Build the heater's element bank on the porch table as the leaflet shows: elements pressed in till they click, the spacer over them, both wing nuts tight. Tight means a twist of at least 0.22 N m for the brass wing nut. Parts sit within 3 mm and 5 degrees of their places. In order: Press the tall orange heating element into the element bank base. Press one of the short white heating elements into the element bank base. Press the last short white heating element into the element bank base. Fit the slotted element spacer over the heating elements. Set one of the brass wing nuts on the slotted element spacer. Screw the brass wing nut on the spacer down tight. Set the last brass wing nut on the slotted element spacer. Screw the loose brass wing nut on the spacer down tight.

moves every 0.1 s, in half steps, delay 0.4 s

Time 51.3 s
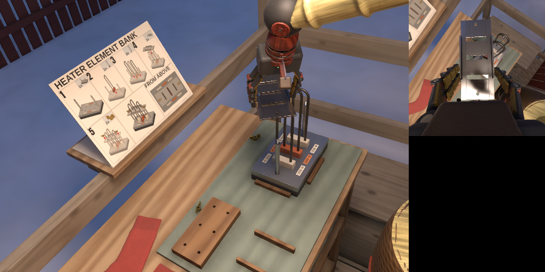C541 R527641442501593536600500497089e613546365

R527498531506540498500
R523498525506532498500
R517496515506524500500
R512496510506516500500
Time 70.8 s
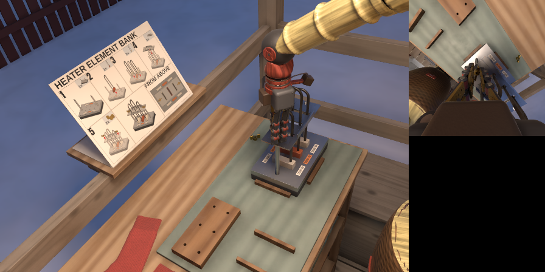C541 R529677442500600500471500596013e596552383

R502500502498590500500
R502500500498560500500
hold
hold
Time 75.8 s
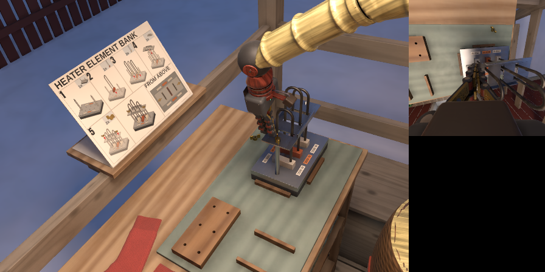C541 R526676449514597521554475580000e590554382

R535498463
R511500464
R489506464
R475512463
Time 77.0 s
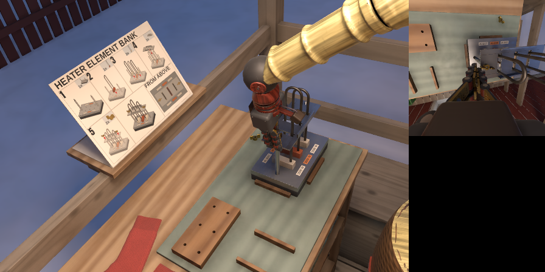C541 R524678437515596522554474580000e590553378

R531490529
R539492515
R546496492
R549496476
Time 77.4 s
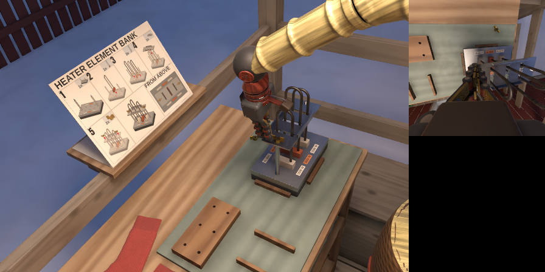C541 R523677447514597521554475580000e588555383

R555498466
R555498464
R531498477
hold
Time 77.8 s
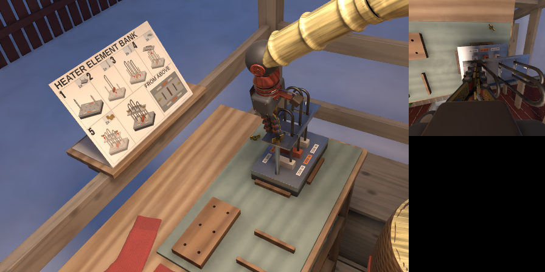C541 R530676447514597522554474580000e594553380

hold
hold
hold
hold
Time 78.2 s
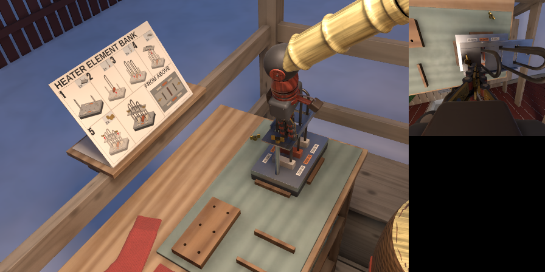C541 R538676442514597522554474580000e599551376

R506494498
hold
hold
hold
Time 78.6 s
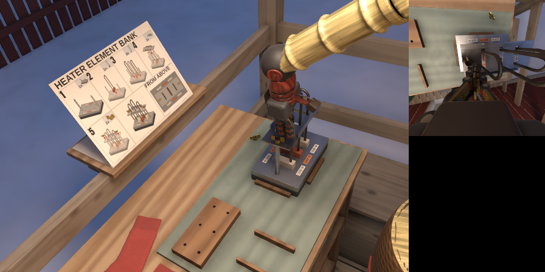C541 R537677442514597522554474580000e599551377

R503498484
R505498470
R495504460
R481510461
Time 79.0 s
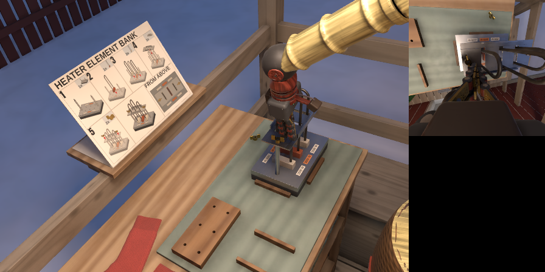C541 R537676442514597522554474580000e599551376

R457508471
R446502488
R442500510
R451498528
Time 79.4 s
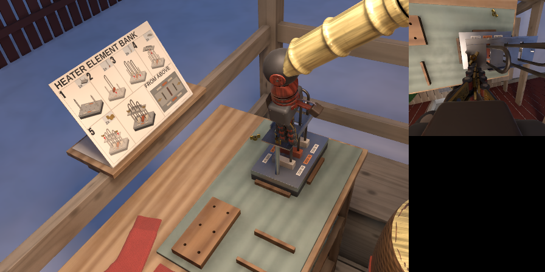C541 R536677436514597522554474580000e599551374

R465496545
R484492555
R504490554
R520486545
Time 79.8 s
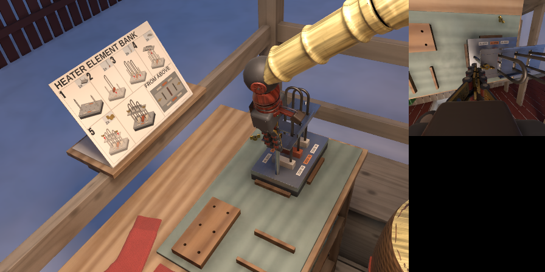C541 R524678437515596522554474580000e590553378

R531490529
R539492515
R546496492
R549496476
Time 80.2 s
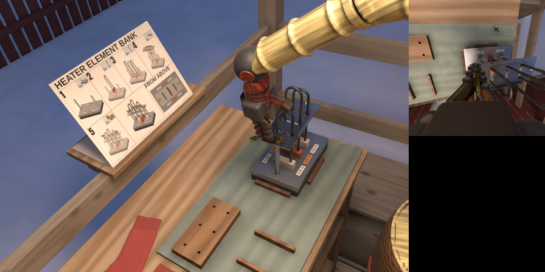C541 R523677447514597521554475580000e588555382

R555500464
R551498462
R533498463
R511500464
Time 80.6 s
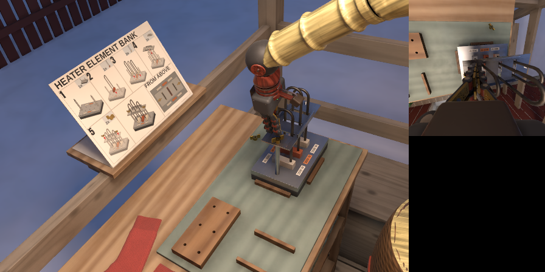C541 R531676447514597522554474580000e594552380

R491506464
R477510465
R459508471
R447504486
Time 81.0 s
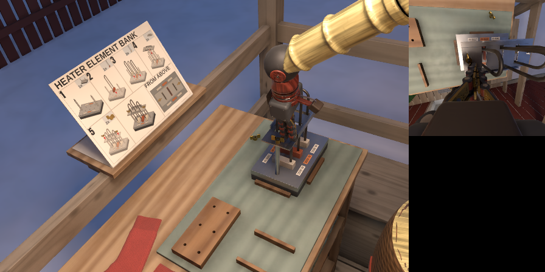C541 R538676440514597522554474580000e600551375

R444500508
R451498528
R465494545
R482492555
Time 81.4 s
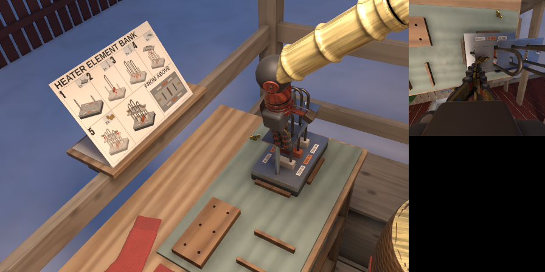C541 R530678434515596522554474580000e595552376

R502490554
R520488545
R531490529
R535490515
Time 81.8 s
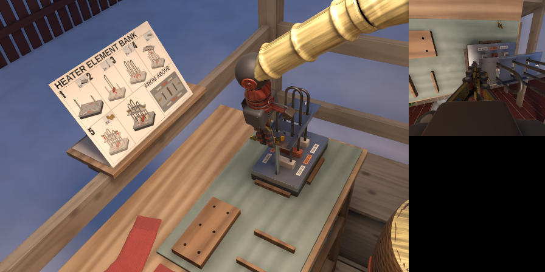C541 R522678442515597521554474580000e588555381

R526482505
R512474502
R504480498
hold
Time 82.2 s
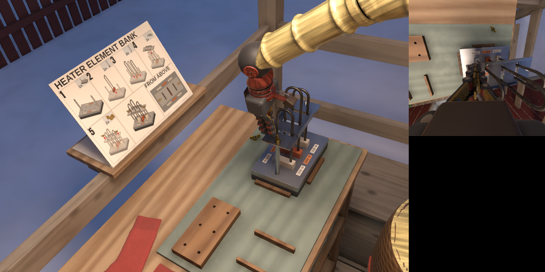C541 R526677449514597521554475580000e590554382

hold
hold
hold
hold
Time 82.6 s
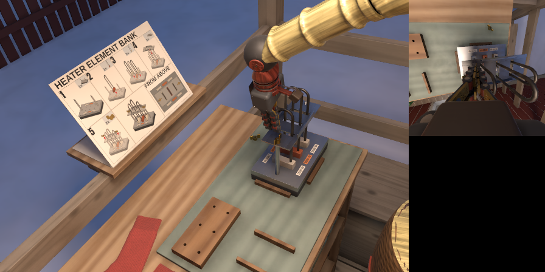C541 R528674449514597522554474580000e592553381

hold
R500498500
hold
hold
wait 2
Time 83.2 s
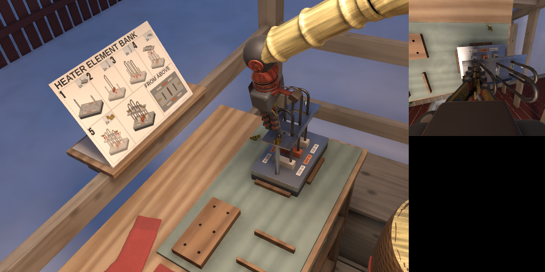C541 R527674449514597522554474580000e592553381

R504496496496488498525
R504496494492474498500
R506496494490468498500
R506496494490466498500
R506496492490464496500
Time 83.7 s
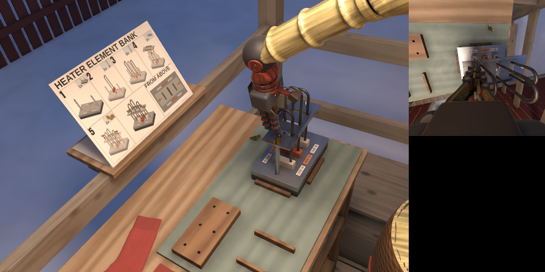C541 R527674449514597521553474581000e592553382

R504496492490464498500
R504496492490464498500
R506494494492464498500
R506494492492464500500
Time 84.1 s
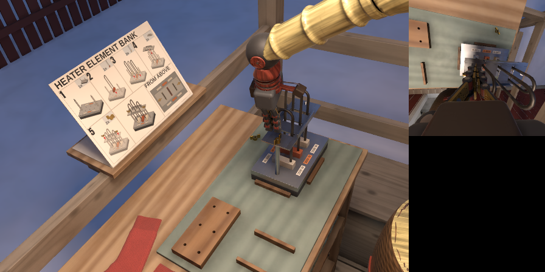C541 R528674448511598517533480592003e593552381

R504494492490466500500
R504496492490466500500
R504496494492464500500
R506496492492464500500
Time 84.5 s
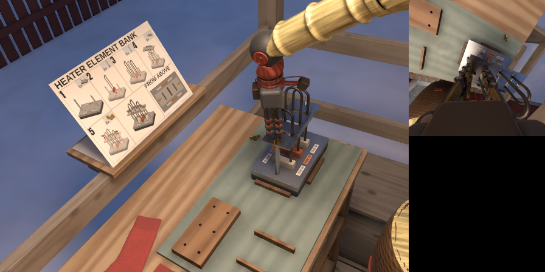C541 R528673447509599513507486599025e595551381

R506496492492464502500
R506496492492464502500
R504496492494464502500
R504496492494466502500
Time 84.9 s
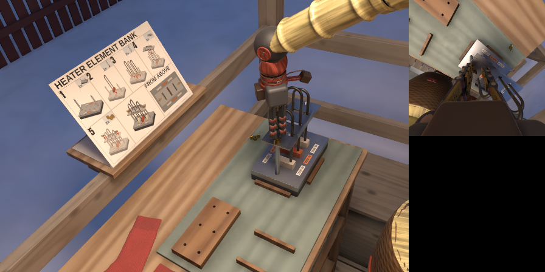C541 R529673445506599508481493598025e596551381

R504496492494466502500
R506496494494470502500
R504498496496478502500
R504510496498486502500
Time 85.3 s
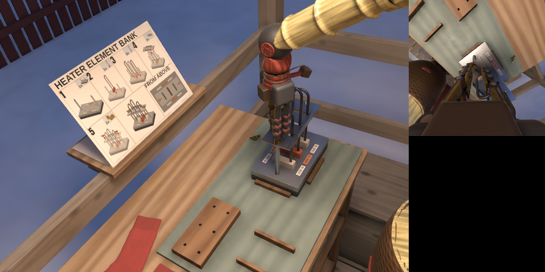C541 R529673443503600504457497590025e597550381

R502524496498492502500
R502530498
R502524500
R502512500
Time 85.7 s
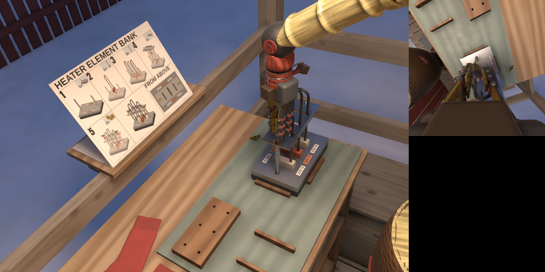C541 R530673443500600501440500580025e597550382

hold
hold
hold
R502496498500500500475
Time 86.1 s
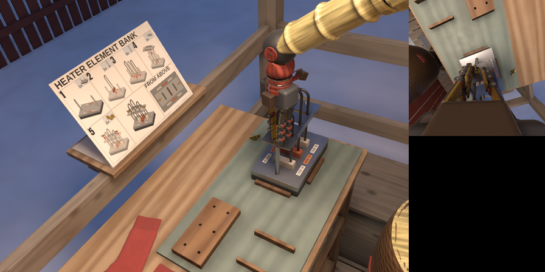C541 R530679442500600500438500579025e596552384

hold
hold
R502498500
hold
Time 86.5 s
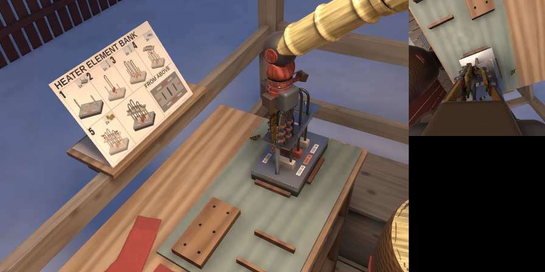C541 R530679442500600500439500579025e596552384

hold
hold
hold
hold
hold
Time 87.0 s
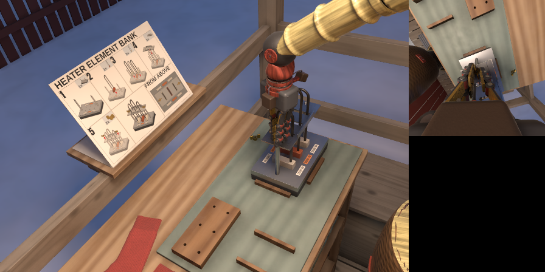C541 R530679442500600500439500579014e596552384

hold
hold
R502496498500544500500
R502496498500586500500
